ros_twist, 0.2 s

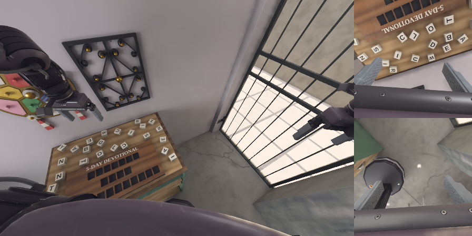R 403 -418 380, 0 0 -100, 0 -100 0, 110. L 387 441 346, 6 3 -100, -17 98 2, 110. Base. Camera 131 12 725, 64 10 -76, 16 -99 0

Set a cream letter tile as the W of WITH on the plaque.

right_twist: {linear: {x: 0.000, y: 0.000, z: 0.000}, angular: {x: 0.00, y: 0.00, z: 0.00}}
right_gripper: {position: 0.110}
left_twist: {linear: {x: -0.084, y: 0.126, z: -0.108}, angular: {x: -0.02, y: -0.08, z: 0.23}}
left_gripper: {position: 0.110}
cmd_vel: {linear: {x: 0.000, y: 0.000}, angular: {z: 0.00}}
